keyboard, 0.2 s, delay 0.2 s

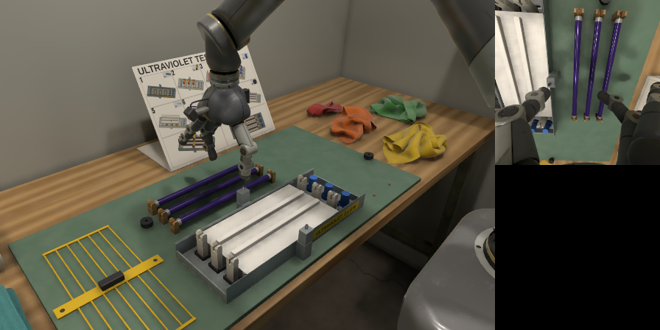R -43 431 767, 0 100 0, -68 0 73, 87, tips 0 -63 176, 30 124 157, 0 48 178, -30 119 162. Base. Camera 565, 1 50 86, 100 -1 0

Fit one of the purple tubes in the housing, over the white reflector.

> a18 f16 w19 x32 thumb 0 5 -1 middle 0 -8 -1
